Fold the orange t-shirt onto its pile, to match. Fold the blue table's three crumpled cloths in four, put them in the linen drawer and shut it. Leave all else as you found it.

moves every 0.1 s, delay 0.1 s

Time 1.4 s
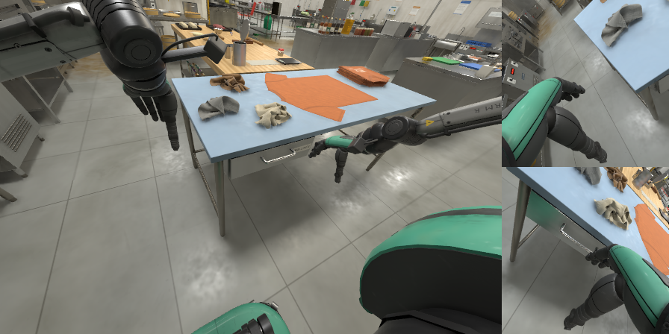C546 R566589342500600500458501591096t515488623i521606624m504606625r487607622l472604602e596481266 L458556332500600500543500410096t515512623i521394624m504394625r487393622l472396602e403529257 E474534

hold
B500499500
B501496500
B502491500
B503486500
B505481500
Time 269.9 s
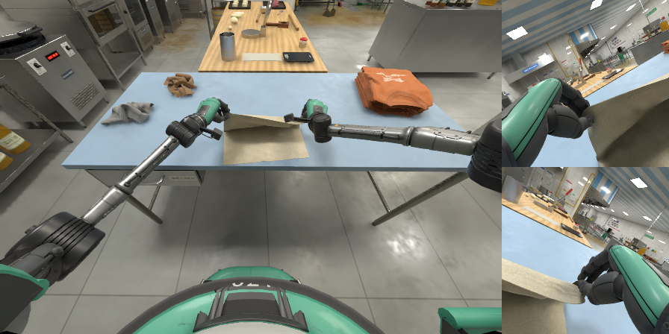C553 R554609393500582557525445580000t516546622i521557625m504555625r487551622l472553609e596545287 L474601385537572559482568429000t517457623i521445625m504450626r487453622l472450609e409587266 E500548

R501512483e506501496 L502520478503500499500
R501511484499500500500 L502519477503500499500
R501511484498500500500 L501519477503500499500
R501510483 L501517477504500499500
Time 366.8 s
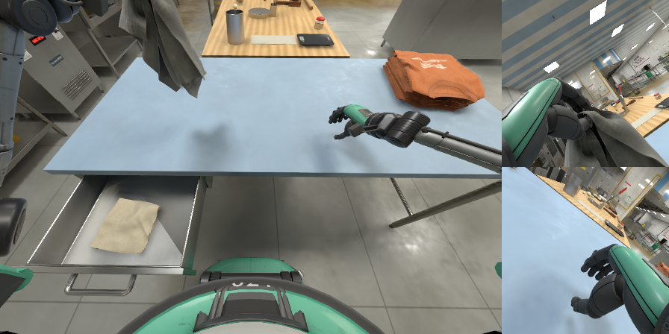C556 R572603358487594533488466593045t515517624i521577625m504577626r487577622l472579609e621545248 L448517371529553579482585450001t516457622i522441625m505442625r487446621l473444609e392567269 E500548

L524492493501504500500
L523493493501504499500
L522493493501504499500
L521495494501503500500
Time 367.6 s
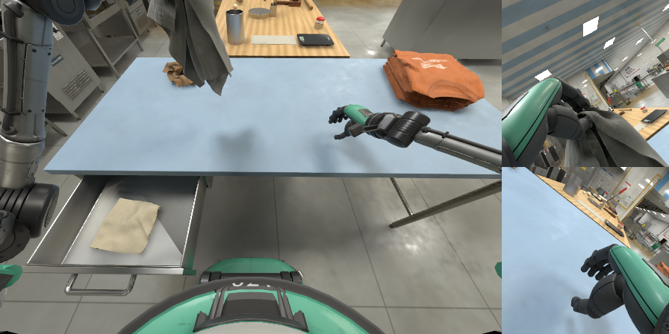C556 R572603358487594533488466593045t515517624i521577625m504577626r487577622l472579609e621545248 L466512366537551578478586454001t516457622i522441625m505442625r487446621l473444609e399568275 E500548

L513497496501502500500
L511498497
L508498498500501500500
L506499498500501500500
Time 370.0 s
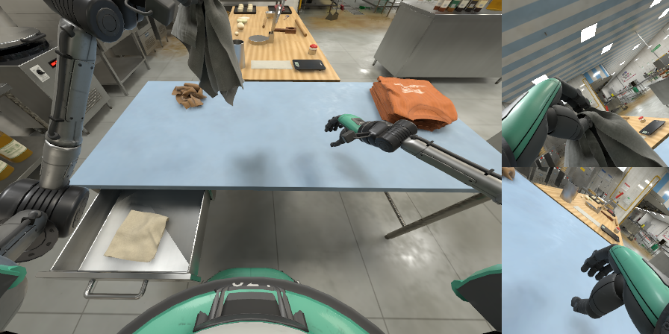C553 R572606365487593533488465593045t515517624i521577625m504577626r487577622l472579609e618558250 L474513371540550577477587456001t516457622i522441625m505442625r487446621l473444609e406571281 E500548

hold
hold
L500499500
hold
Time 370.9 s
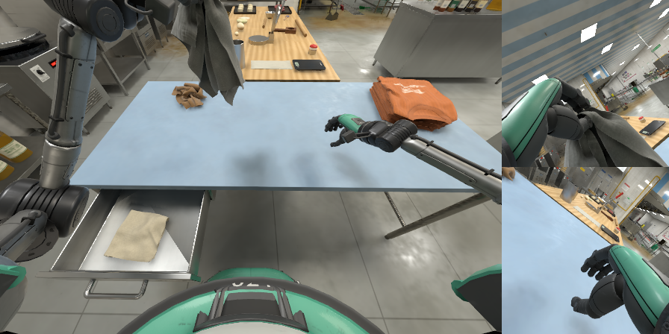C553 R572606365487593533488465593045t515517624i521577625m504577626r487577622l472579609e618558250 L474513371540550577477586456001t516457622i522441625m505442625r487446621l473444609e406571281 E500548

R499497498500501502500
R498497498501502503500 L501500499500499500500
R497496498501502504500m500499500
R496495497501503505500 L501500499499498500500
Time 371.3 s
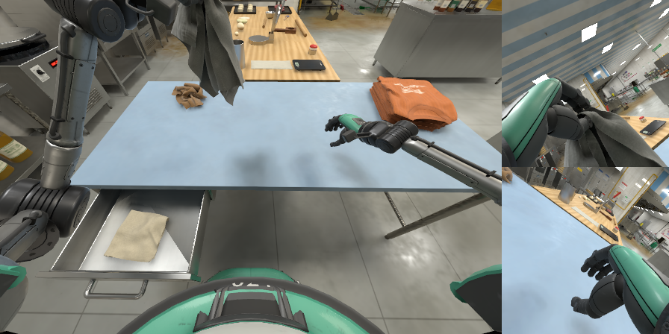C553 R571604364484593534491464593045t515517624i521577625m504577626r487577622l472579609e618558249 L474513370539550577477586455001t516457622i522441625m505442625r487446621l473444609e407571281 E500548

R496494496501503505500 L501500500499498500500
R495493496501504506500 L502501499499498500500
R495493496501504507500t500501500 L502501499499497500500
R494493496502504507500i500499500 L502501499499497500500
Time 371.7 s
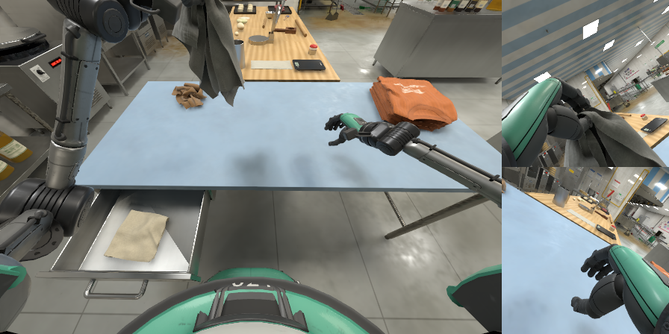C553 R569602363478590537500462593045t515517624i521577625m504576626r487577622l472579609e618559247 L475514370537552577479586453001t516457622i522441625m505442625r487446621l473444609e409572282 E500548

R493492496502504508500i499500500l500499500 L502501499499497500500
R492491496502505508500i500499500 L503501499498497501500
R492491495502505509500m500499500r500499500 L503501499498497501500
R491491495502505509500 L503502499499496500500
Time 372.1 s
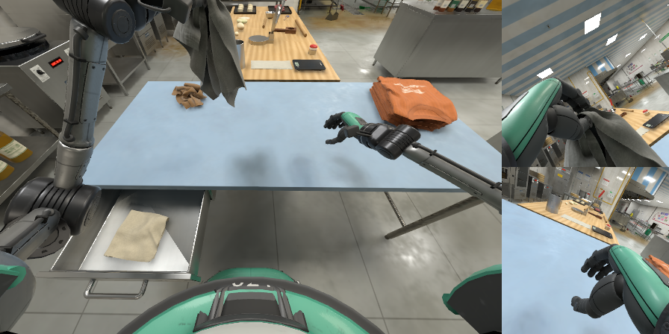C553 R566598361470586541511460591044t515517624i521576625m504576626r487577622l472578609e618561244 L476515370533554578480584450001t516457622i522441625m505442625r487446621l473444609e411572283 E500548

R490490495502506509500 L503502498499496500500
R489489495502506510500 L503502498498496500500
R489489494502506510500l500499500 L503502499498496500500
R488489494502506510500t500501500i500499500 L504502499498495501500
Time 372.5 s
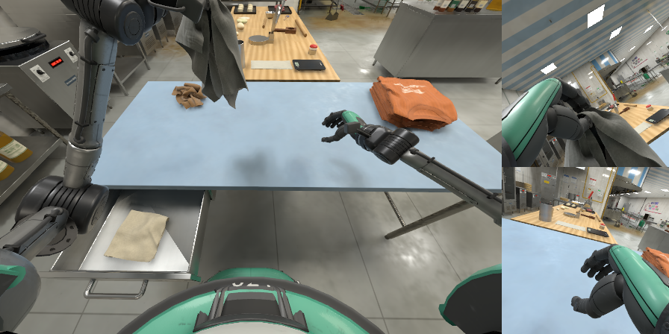C553 R561594359462580547524460588043t515517624i521576625m504575626r487576622l472578609e617565241 L477516370528555578483583447001t516457622i522441625m505442625r487446621l473444609e414573284 E500548

R488489494502506511500t499500500i499500500 L504502499498495501500
R487489494502506511500t500505500i500498500m500498500e492515494 L504502499498495501500
R486489494502507511500t500501500i500499500m500499500r500499500e490517495 L503502499498495500500
R486488494503507511500t500504500i500498500m500498500 L503502498498495500500
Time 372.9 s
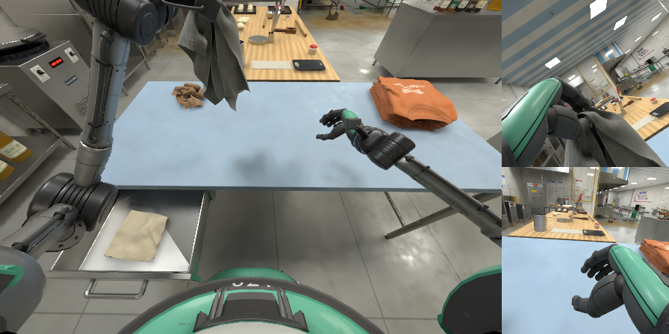C553 R555589357455571553539462584039t515520624i521575625m504574626r487576622l472578609e613572239 L478517369522558578487581444001t516457622i522441625m505442625r487446621l473444609e417573286 E500548

R485489494503506511500t500499500i500499500m501500500 L504502499498496501500
R485488494502506511500 L504502499498496501500
R485488494502507511500t500499500r500499500l500499500 L504503499498495500500
R485488495502507511500 L504503499498495500500
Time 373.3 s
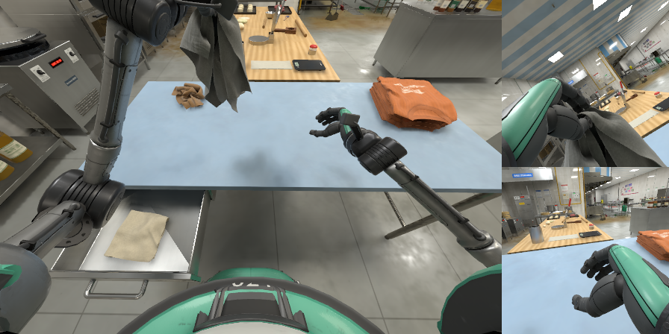C553 R549583355449561560553466578039t515520624i521574625m505574626r487575622l472577609e606581237 L479519369516560578490580440001t516457622i522441625m505442625r487446621l473444609e421573287 E500548

R483488495502506511500m499500500 L504502499498495501500
R482488494503506511500 L503502499498495501500
R483488494503507511500t500501500m500499500 L503502499498496500500
R483487494502506511500e475519501 L503502499498496500500
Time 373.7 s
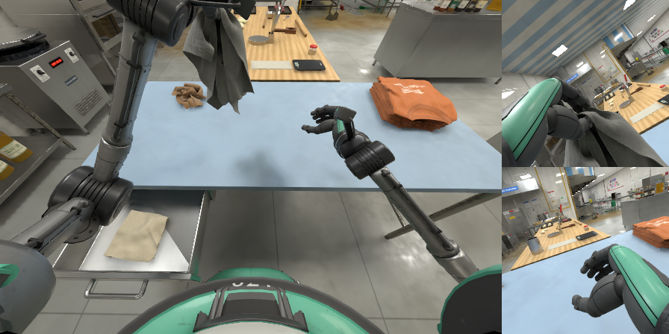C553 R541578353446550568565473571039t515520624i521574625m504574626r487574622l472577609e596591236 L481520368511563577494578437001t516457622i522441625m505442625r487446621l473444609e424573289 E500548

R482488495502506510500l500499500e476516503 L503502499498495501500
R482488496502506510500 L504503499498496501500
R482488496502506510500 L504502499499496500500
R482489495502505509500 L503502499499496500500
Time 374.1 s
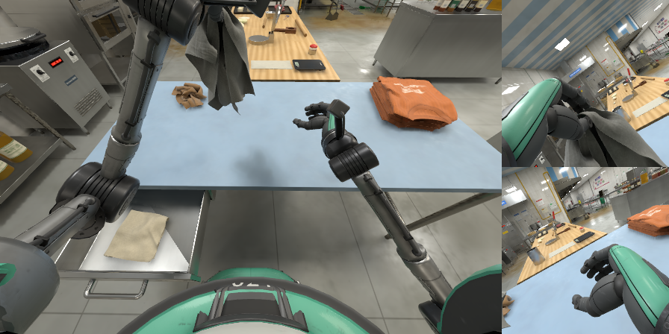C553 R534572351446540574574482564038t515520624i521574625m504573625r487574622l472576609e584597237 L482521368505565576497576435001t516457622i522441625m505442625r487446621l473444609e427572290 E500548

R483490495502505508500r500499500 L502501499498496500500
R484490496502505508500i500499500 L502501500498497500500
R484491497502505508500 L503502500499497501500
R484491497502504508500 L502502499499497501500
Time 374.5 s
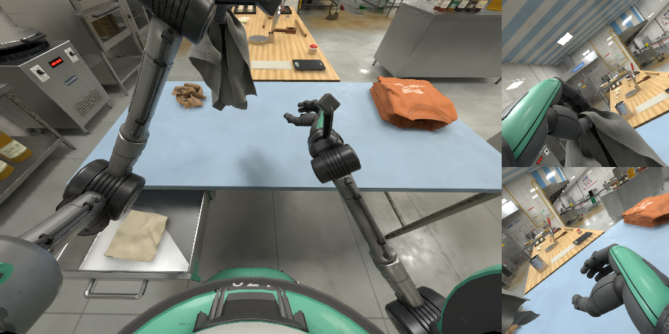C553 R527567350447531579581489558038t515520624i521573625m504573625r487574622l472576609e573602238 L483522368501566575500575434001t516457622i522441625m505442625r487446621l473444609e430571291 E500548

R486492497501504507500l501499500e481505503 L502501499499497500500
R487492497501503506500t500501500e487502505 L502500499499498500500
R488493497501503505500e491501506 L502501500499498500500
R490494498501503505500e494500506
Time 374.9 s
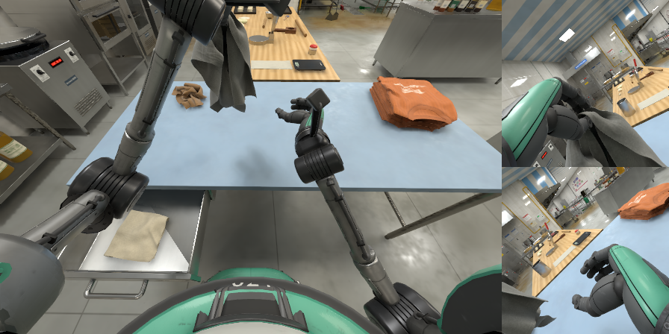C553 R522564349449526582584495554037t515521624i521573625m504573625r487573622l473575609e567603239 L484522368499567574502574433001t516457622i522441625m505442625r487446621l473444609e431571292 E500548

R491495498501502504500e496500507 L501501500499499500500
R493495498501502503500e499500507
R495497498501502503500e500499506 L501500499500499500500
R497498499e501499504
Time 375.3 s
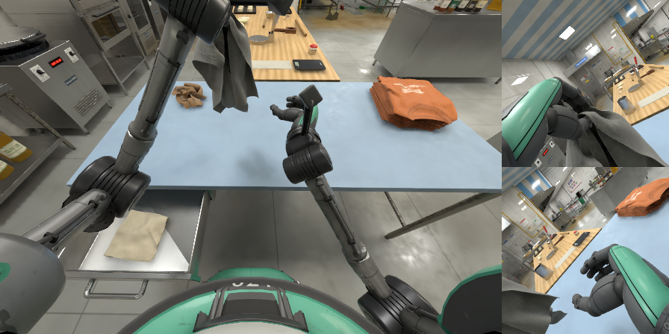C553 R519562348451521584586500551037t515521624i521573625m504573625r487573622l473575609e565603243 L484523368497568573503573432001t516457622i522441625m505442625r487446621l473444609e432571292 E500548

hold
hold
hold
hold
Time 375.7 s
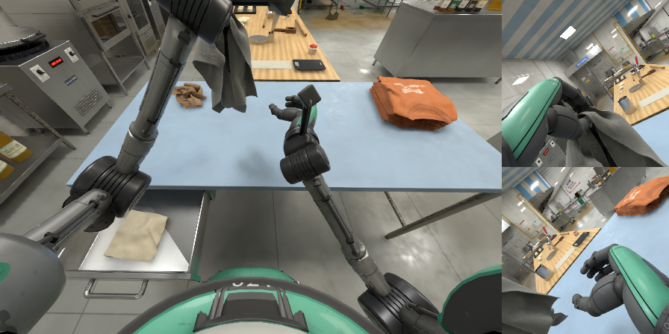C553 R518562348451521584586500550037t515521624i521573625m504573625r487573622l473575609e565603243 L484523367497568573504573432001t516457622i522441625m505442625r487446621l473444609e432571292 E500548

hold
hold
hold
hold
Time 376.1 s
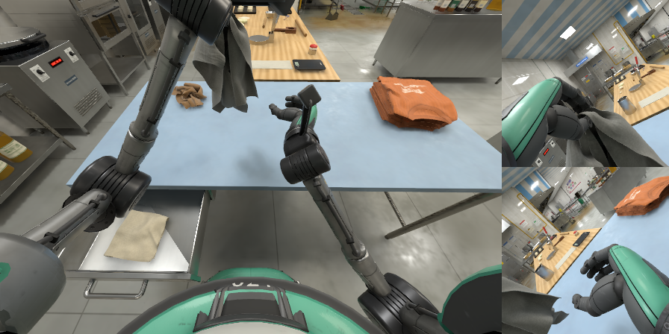C553 R518562348451521584586500551037t515521624i521573625m504573625r487573622l473575609e565603243 L484523367497568573504573432001t516457622i522441625m505442625r487446621l473444609e432571292 E500548

hold
hold
hold
hold
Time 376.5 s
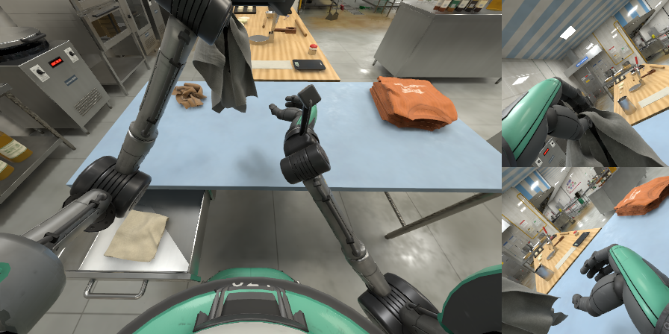C553 R518562348451521584586500551037t515521624i521573625m504573625r487573622l473575609e565603243 L484523367497568573504573432001t516457622i522441625m505442625r487446621l473444609e432571292 E500548

hold
hold
hold
hold
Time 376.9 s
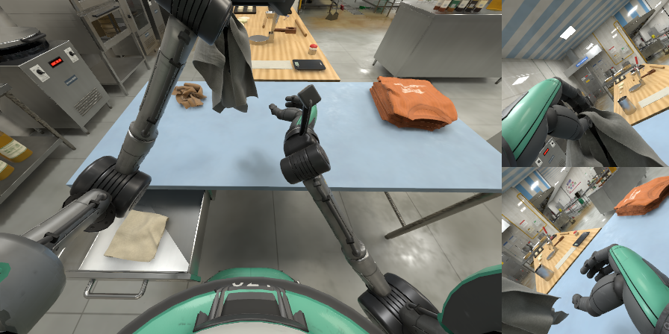C553 R518562348451521584586500551037t515521624i521573625m504573625r487573622l473575609e565603243 L484523367497568573504573432001t516457622i522441625m505442625r487446621l473444609e432571292 E500548

hold
hold
hold
hold
hold
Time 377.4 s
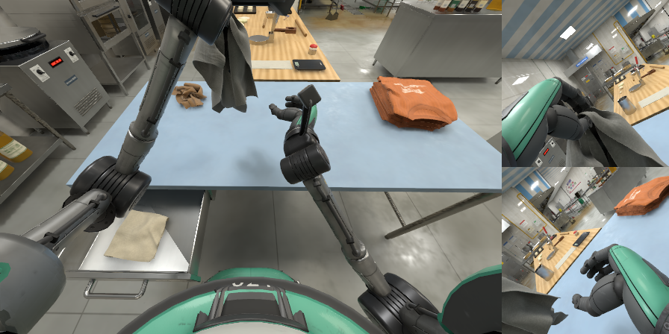C553 R518562348451521584586500551037t515521624i521573625m504573625r487573622l473575609e565603243 L484523367497568573504573432001t516457622i522441625m505442625r487446621l473444609e432571292 E500548

hold
R499499501500499500500r500499500
R498499503l500499500
R496499505500498500500t500505500i500498500m500498500
R494499506500498500500t500502500r500499500l500499500
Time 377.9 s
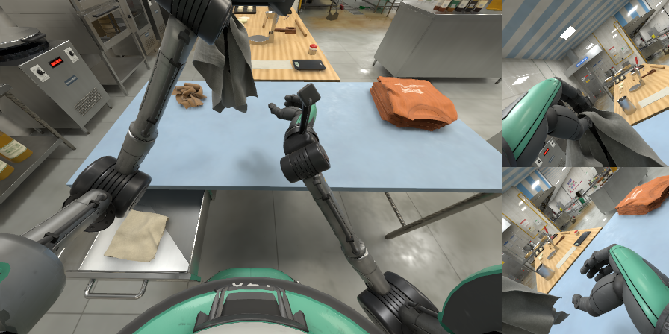C553 R518562349450521584586500551037t515521624i521573625m504573625r487573622l473574609e565603244 L484523367497568573504573432001t516457622i522441625m505442625r487446621l473444609e432571292 E500548

R492498508500497500500t500503500r500499500
R491498510500496500500t500499500i500499500m500498500r500498500l500498500
R491499511500495500500i500499500
R490499512500495500500t500501500i500498500m500498500r500498500l500498500
